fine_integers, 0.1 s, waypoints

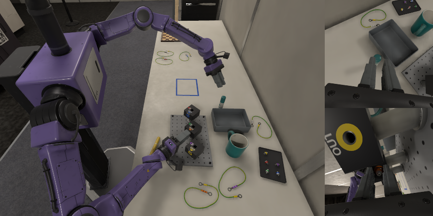R 490 -154 83, 82 57 0, -8 11 -99, 21. L 725 82 169, 38 -52 -76, -81 -58 -1, 17. Base. Camera 346 -591 756, 6 68 -73, 99 -12 -3
48991,-15425,8261,-13712,8433,-6394,2133,72531,8214,16857,23905,-12341,8803,1703,0,0,0

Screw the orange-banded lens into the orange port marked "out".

49094,-15439,8192,-13680,8416,-6432,2370,72605,8184,16813,23851,-12403,8777,1703,-107,-1,8
